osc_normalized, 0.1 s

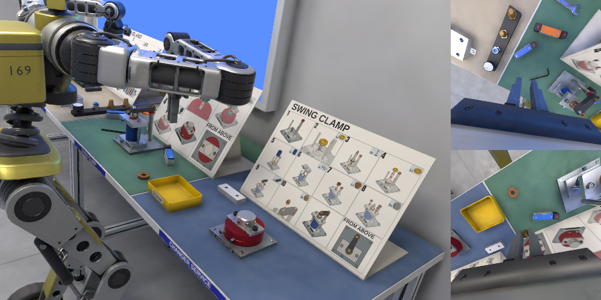R 315 -112 172, 0 -1 -100, 19 98 0, 12. L 311 319 198, 0 1 -100, 34 -94 -1, 19. Base. Camera -252 -1067 567, 58 71 -40, 80 -58 12

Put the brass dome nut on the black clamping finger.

[-0.017, 0.122, 0.008, -0.006, 0.006, 0.116, 1.00, 0.000, 0.000, 0.000, 0.000, 0.000, 0.000, 0.66, 0.000, 0.000, 0.000]
